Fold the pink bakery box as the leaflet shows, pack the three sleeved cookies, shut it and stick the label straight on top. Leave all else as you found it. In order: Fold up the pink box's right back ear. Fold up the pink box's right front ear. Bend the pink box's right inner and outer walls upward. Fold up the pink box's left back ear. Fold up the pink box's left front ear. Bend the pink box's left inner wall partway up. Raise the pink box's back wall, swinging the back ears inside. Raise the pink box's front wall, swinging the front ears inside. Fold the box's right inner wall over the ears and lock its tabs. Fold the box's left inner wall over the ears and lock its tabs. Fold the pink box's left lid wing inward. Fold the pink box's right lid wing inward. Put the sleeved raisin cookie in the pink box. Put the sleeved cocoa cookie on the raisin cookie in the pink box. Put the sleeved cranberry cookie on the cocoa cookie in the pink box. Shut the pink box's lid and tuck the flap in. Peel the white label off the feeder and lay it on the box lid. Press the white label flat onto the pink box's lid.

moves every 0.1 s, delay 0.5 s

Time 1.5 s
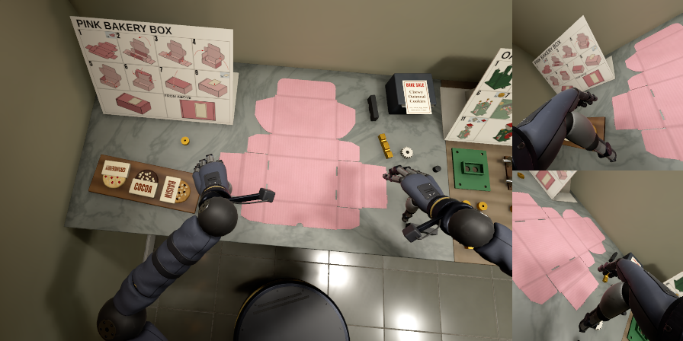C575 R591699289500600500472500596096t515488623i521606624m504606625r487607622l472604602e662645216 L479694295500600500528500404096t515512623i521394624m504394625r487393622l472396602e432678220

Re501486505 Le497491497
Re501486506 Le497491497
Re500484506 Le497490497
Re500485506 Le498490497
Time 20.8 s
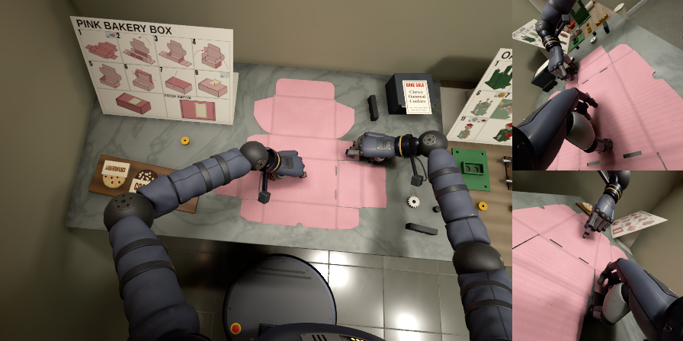C575 R579735326476597504404476516011t518529607i518566608m506543575r490540566l478539560e622678248 L525732310500600501400500491047t515495625i515410626m506456573r490460565l478460558e437659271

R499502501
R497503502
R495504503
R492504502t499499499
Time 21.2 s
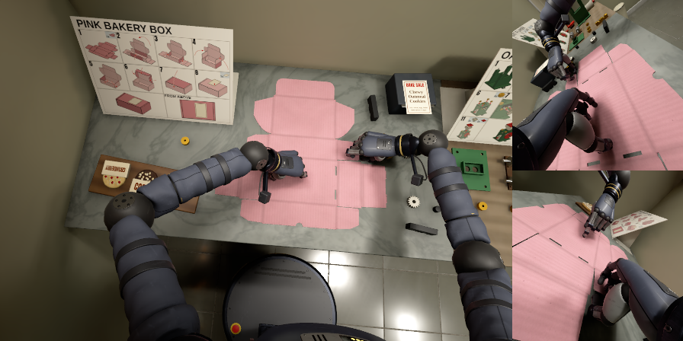C575 R580736327476597505404476516011t518529607i518566608m506543575r490540566l478539560e622678249 L525732310500600501400500491047t515495625i515410625m506456573r490460565l478460558e437659271

R491503502499499501500
R492496501500499507500
R492488502502500513500
R487481502503500515500t500501500
R479478502502500512500t501502500
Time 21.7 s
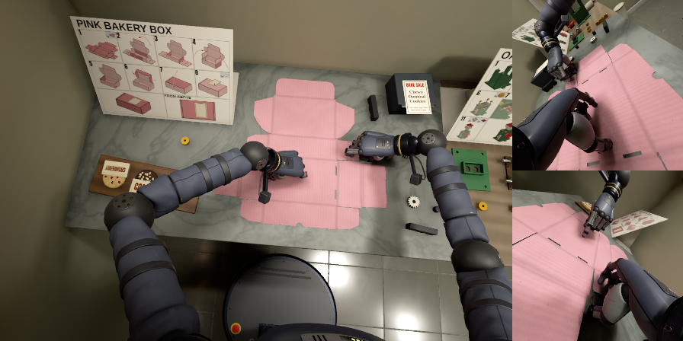C575 R579736327476597505404476516011t518528607i518566608m506543575r490540566l478539560e621677250 L525732309500600501400500491047t515495625i515410625m506456573r490460565l478460558e437659271

R471481503500500502500
R468486504498500492500
R465493504497500486500e495494510
R465501504497500484500t500502500
